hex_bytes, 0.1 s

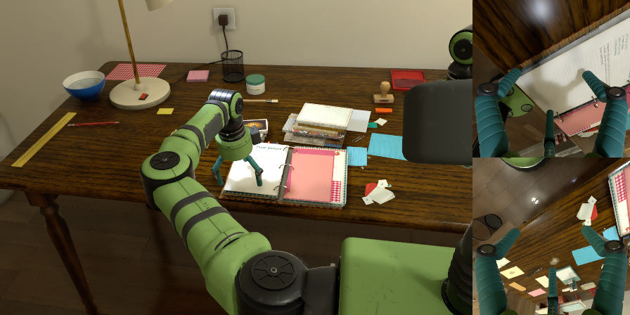R 395 555 754, 0 100 0, -98 0 21, 102. L -34 706 896, 10 99 12, 19 -14 97, 102. Camera 1490, -4 58 81, 100 7 0

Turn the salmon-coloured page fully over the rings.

80080080080080080000079C80A7C1810806761000
